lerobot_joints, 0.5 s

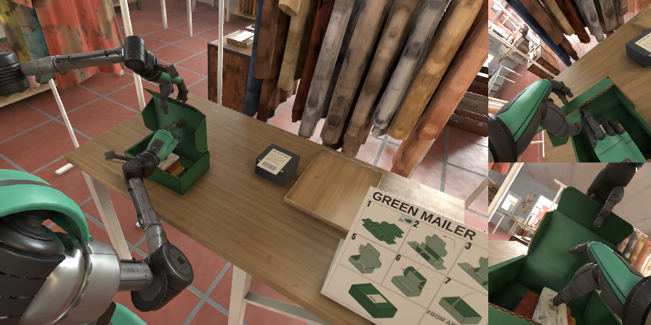R joints 36 12 -65 86 -53 -49 95, 574 80 106, 74 22 -63, 64 3 77, 96, tips 16 -11 124, 23 105 125, 6 107 125, -10 40 66, -21 39 60. L joints 83 29 -72 87 47 -81 57, 604 77 234, 1 1 -100, -100 -4 -1, 52, tips 15 -10 124, 24 -82 125, 6 -72 120, -10 -40 66, -22 -39 59. Torso joints 291. Base. Camera 24 -500 714, 66 35 -66, 52 -85 7
{"right_j1.pos": 35.8, "right_j2.pos": 12.3, "right_j3.pos": -65.1, "right_j4.pos": 86.3, "right_j5.pos": -53.0, "right_j6.pos": -49.5, "right_j7.pos": 94.7, "right_grip.pos": 100, "right_thumb_x.pos": 15.6, "right_thumb_y.pos": -10.6, "right_thumb_z.pos": 123.5, "right_index_x.pos": 23.3, "right_index_y.pos": 104.6, "right_index_z.pos": 124.7, "right_middle_x.pos": 5.9, "right_middle_y.pos": 107.2, "right_middle_z.pos": 125.2, "right_ring_x.pos": -9.7, "right_ring_y.pos": 39.8, "right_ring_z.pos": 65.6, "right_little_x.pos": -21.1, "right_little_y.pos": 39.1, "right_little_z.pos": 59.5, "left_j1.pos": 82.9, "left_j2.pos": 28.9, "left_j3.pos": -72.5, "left_j4.pos": 87.4, "left_j5.pos": 47.4, "left_j6.pos": -81.1, "left_j7.pos": 57.4, "left_grip.pos": 54, "left_thumb_x.pos": 14.8, "left_thumb_y.pos": -10.1, "left_thumb_z.pos": 123.9, "left_index_x.pos": 23.7, "left_index_y.pos": -82.1, "left_index_z.pos": 125.2, "left_middle_x.pos": 5.7, "left_middle_y.pos": -71.7, "left_middle_z.pos": 120.5, "left_ring_x.pos": -9.8, "left_ring_y.pos": -40.2, "left_ring_z.pos": 66.5, "left_little_x.pos": -21.6, "left_little_y.pos": -38.6, "left_little_z.pos": 59.1, "t1.pos": 291.2, "forward.pos": 0.0, "left.pos": 0.0, "turn_left.pos": 0.0}

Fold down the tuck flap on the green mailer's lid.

{"right_j1.pos": 35.9, "right_j2.pos": 11.7, "right_j3.pos": -65.5, "right_j4.pos": 83.2, "right_j5.pos": -54.8, "right_j6.pos": -48.5, "right_j7.pos": 97.1, "right_grip.pos": 100, "right_thumb_x.pos": 12.6, "right_thumb_y.pos": -30.5, "right_thumb_z.pos": 113.5, "right_index_x.pos": 23.4, "right_index_y.pos": 106.5, "right_index_z.pos": 124.6, "right_middle_x.pos": 5.8, "right_middle_y.pos": 105.1, "right_middle_z.pos": 125.8, "right_ring_x.pos": -9.8, "right_ring_y.pos": 39.7, "right_ring_z.pos": 65.6, "right_little_x.pos": -20.8, "right_little_y.pos": 39.1, "right_little_z.pos": 59.6, "left_j1.pos": 82.3, "left_j2.pos": 28.0, "left_j3.pos": -72.6, "left_j4.pos": 84.7, "left_j5.pos": 49.1, "left_j6.pos": -80.8, "left_j7.pos": 55.9, "left_grip.pos": 67, "left_thumb_x.pos": 14.8, "left_thumb_y.pos": -9.7, "left_thumb_z.pos": 123.9, "left_index_x.pos": 23.3, "left_index_y.pos": -82.5, "left_index_z.pos": 125.3, "left_middle_x.pos": 6.9, "left_middle_y.pos": -95.6, "left_middle_z.pos": 128.4, "left_ring_x.pos": -9.8, "left_ring_y.pos": -40.2, "left_ring_z.pos": 66.2, "left_little_x.pos": -21.4, "left_little_y.pos": -38.4, "left_little_z.pos": 59.1, "t1.pos": 289.8, "forward.pos": 0.0, "left.pos": 0.0, "turn_left.pos": 0.0}
